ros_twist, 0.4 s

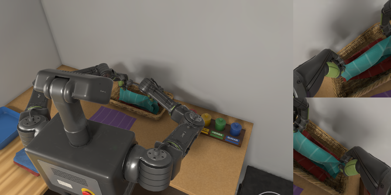R 608 -2 92, 5 4 -100, 100 -7 5, 0, tips 16 43 122, 21 57 125, 5 58 124, -13 54 121, -28 56 110. L 642 190 95, 3 -6 -100, -98 20 -4, 0, tips 16 -46 122, 21 -58 125, 3 -53 124, -13 -51 122, -27 -53 109. Base. Camera -302 -354 971, 69 29 -66, 35 -93 -5

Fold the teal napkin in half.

right_twist: {linear: {x: 0.037, y: -0.002, z: -0.023}, angular: {x: 0.00, y: 0.00, z: 0.00}}
right_gripper: {position: 0.000}
right_thumb: {thumb_x: 0.000, thumb_y: 0.000, thumb_z: 0.000}
right_index: {index_x: 0.000, index_y: 0.000, index_z: 0.000}
right_middle: {middle_x: 0.000, middle_y: 0.000, middle_z: 0.000}
right_ring: {ring_x: 0.000, ring_y: 0.000, ring_z: 0.000}
right_little: {little_x: 0.000, little_y: 0.000, little_z: 0.000}
left_twist: {linear: {x: 0.035, y: -0.003, z: -0.027}, angular: {x: 0.00, y: 0.00, z: 0.00}}
left_gripper: {position: 0.000}
left_thumb: {thumb_x: 0.000, thumb_y: 0.000, thumb_z: 0.000}
left_index: {index_x: 0.000, index_y: 0.000, index_z: 0.000}
left_middle: {middle_x: 0.000, middle_y: 0.000, middle_z: 0.000}
left_ring: {ring_x: 0.000, ring_y: 0.000, ring_z: 0.000}
left_little: {little_x: 0.000, little_y: 0.000, little_z: 0.000}
cmd_vel: {linear: {x: 0.000, y: 0.000}, angular: {z: 0.000}}
